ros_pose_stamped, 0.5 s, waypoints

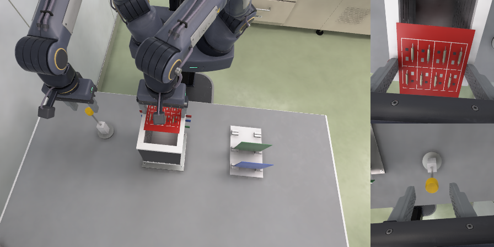R 525 -249 1072, 0 0 -100, 0 -100 0, 50. L 521 -18 1090, 0 0 -100, 0 -100 0, 99. Base. Camera 795 41 1665, -39 1 -92, -9 99 4
right_pose: {position: {x: 0.5250, y: -0.2489, z: 1.0723}, orientation: {x: -1.000, y: -0.001, z: 0.002, w: 0.001}}
right_gripper: {position: 0.0498}
left_pose: {position: {x: 0.5210, y: -0.0183, z: 1.0902}, orientation: {x: -1.000, y: 0.001, z: 0.002, w: 0.001}}
left_gripper: {position: 0.0991}
base: {forward: 0.0000, left: 0.0000, turn_left: 0.000}

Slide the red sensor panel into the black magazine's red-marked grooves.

right_pose: {position: {x: 0.5249, y: -0.2489, z: 1.0724}, orientation: {x: -1.000, y: 0.000, z: 0.000, w: 0.000}}
left_pose: {position: {x: 0.5210, y: -0.0183, z: 1.0904}, orientation: {x: -1.000, y: 0.000, z: -0.001, w: -0.001}}
left_gripper: {position: 0.1100}
